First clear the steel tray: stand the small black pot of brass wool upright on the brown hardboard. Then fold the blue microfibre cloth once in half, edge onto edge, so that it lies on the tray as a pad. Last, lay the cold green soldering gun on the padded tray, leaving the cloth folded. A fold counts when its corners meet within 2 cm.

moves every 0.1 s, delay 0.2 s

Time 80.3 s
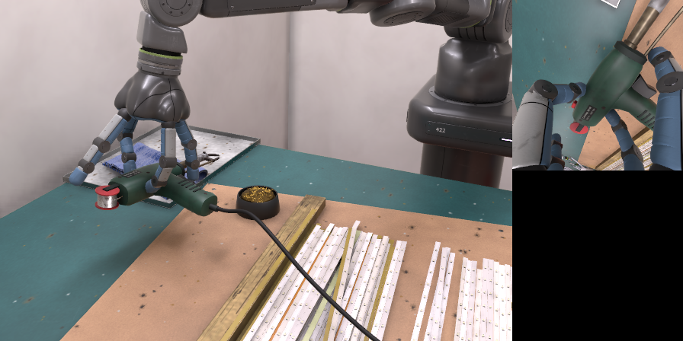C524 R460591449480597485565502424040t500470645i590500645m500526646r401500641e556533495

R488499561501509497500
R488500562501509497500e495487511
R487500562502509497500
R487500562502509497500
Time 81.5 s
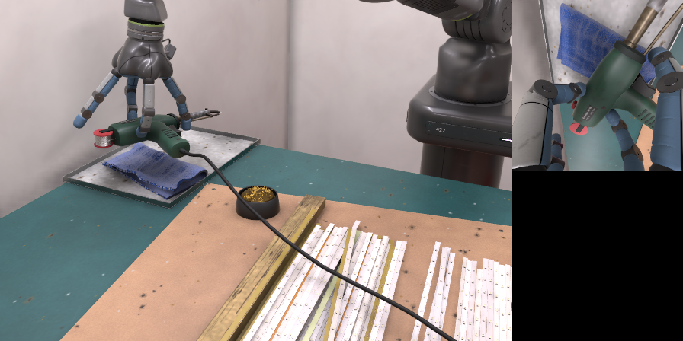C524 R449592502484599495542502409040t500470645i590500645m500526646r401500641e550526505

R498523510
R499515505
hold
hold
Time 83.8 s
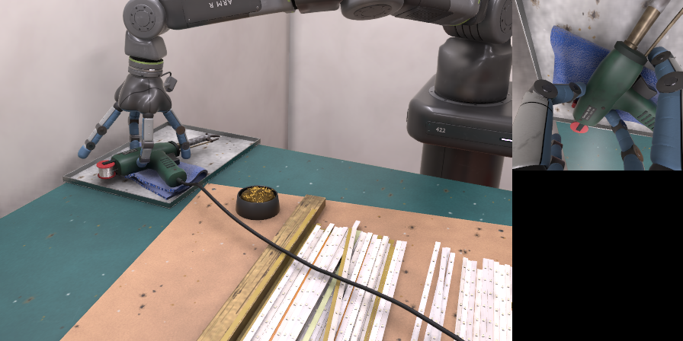C524 R447609509485599496539502408042t500469646i590500645m499527646r401500641e547533506

Rt500498500m500502500
Rt500494500i506500497m501508500r496500498
Rt500486500i513500493m501517500r492500494
Ri518500490m501521500r489500492
Rt500493500i515500491m500513500r492500494
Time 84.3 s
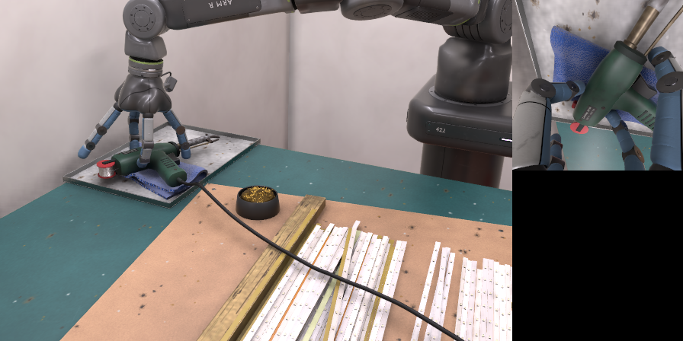C524 R447609509485599496538502408048t500465646i590500644m499530646r400500641e547533506

Ri510500493m500504500
Ri508500494r496500497
R500498500i506500495r496500496
R500491500r496500496
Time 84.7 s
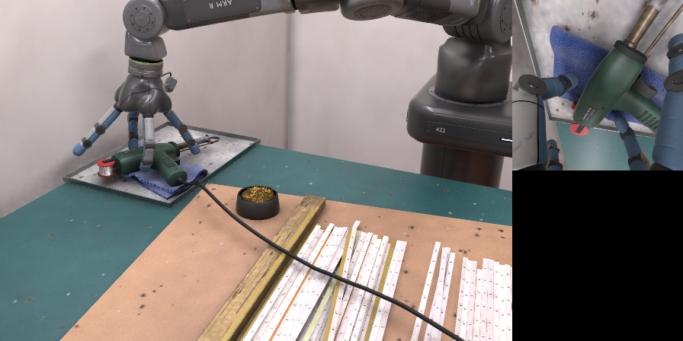C524 R447609509485599496538502408077t500454646i608500634m500547646r391500634e547533506

R500482500i501500499
R501472500i503500497r493500494
R501465498
R503460492499501499500r496500496
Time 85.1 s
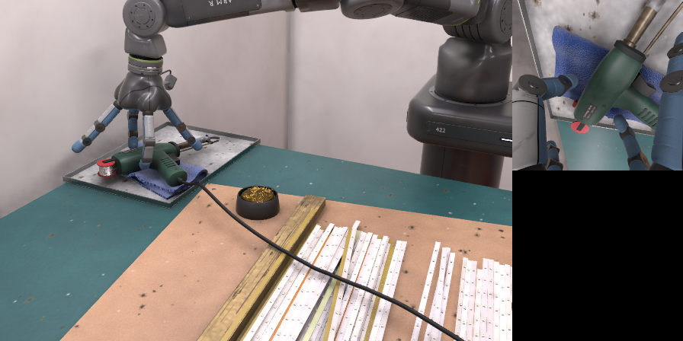C524 R447607509485599496538502408075t500454646i612500632m500546646r391500634e547532506

R505457484499502498500r498500498
R509457474499504497500
R511457466500506496500
R513459462500507496500
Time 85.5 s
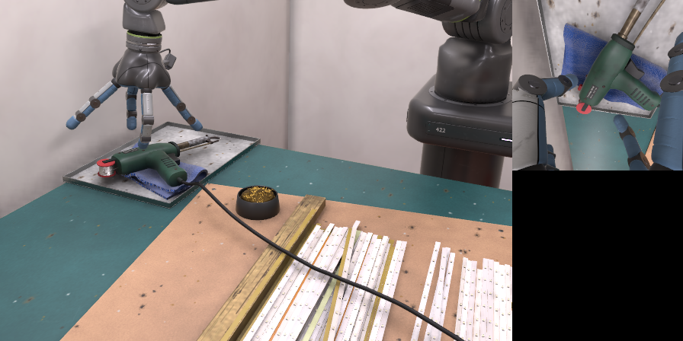C524 R447596507485599496538502407075t500454646i612500631m500546646r386500630e548528506

R513460461500507495500
R511466466500506496500
R509473473500505497500
R506484484
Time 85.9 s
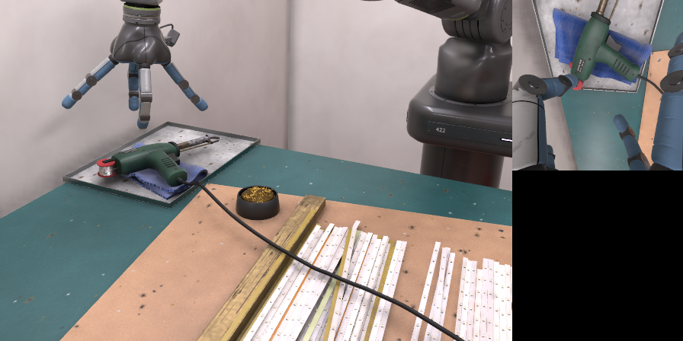C524 R451583496489599496532500405075t500454646i612500631m500546646r385500629e549525506

hold
R501497497
hold
hold
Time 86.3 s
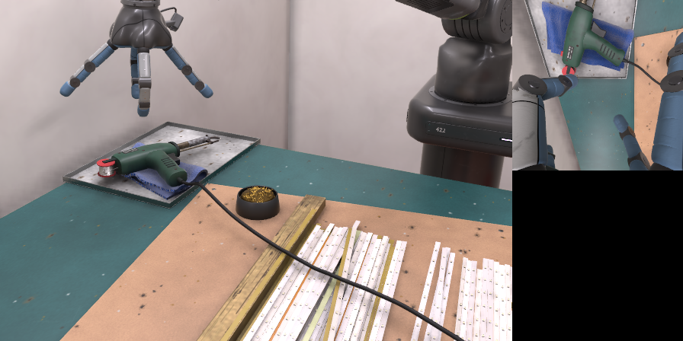C524 R453576490491600497528499404075t500454646i612500631m500546646r385500629e548525507

hold
hold
hold
hold
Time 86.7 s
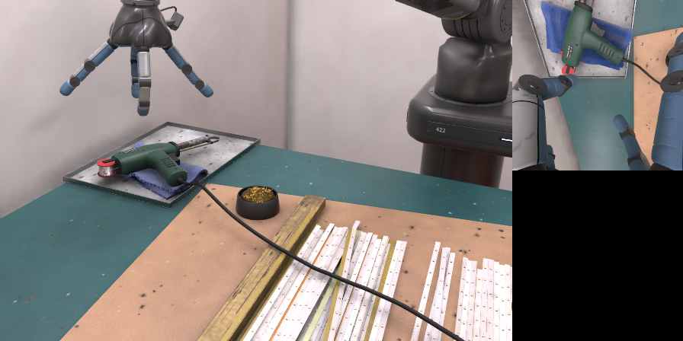C524 R453576489491600497527499404075t500454646i612500631m500546646r385500629e548525508

hold
hold
hold
hold
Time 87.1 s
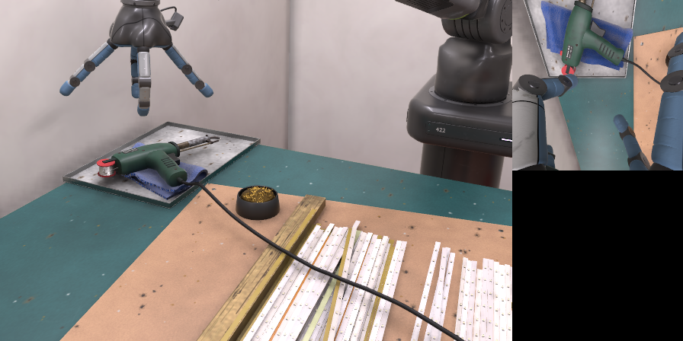C524 R453576489491600497528499404075t500454646i612500631m500546646r385500629e548525508

done
